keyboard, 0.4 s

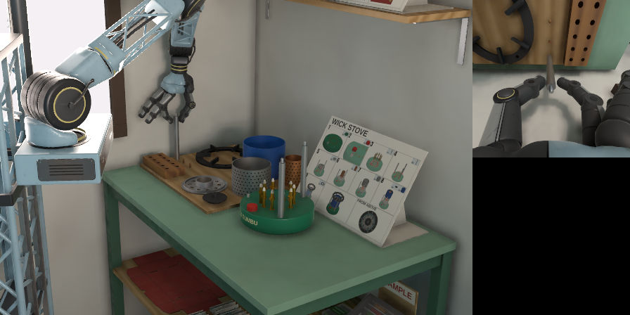R -219 740 2450, -9 99 5, -86 -5 -52, 21, tips 0 -23 176, 30 125 157, 0 21 178, -30 124 157. Base. Camera 1717, 0 34 94, 100 -1 0

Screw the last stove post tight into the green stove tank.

> f1 x20 thumb 0 6 -2 index 0 -3 3 middle 0 -9 -3 ring 0 -2 2
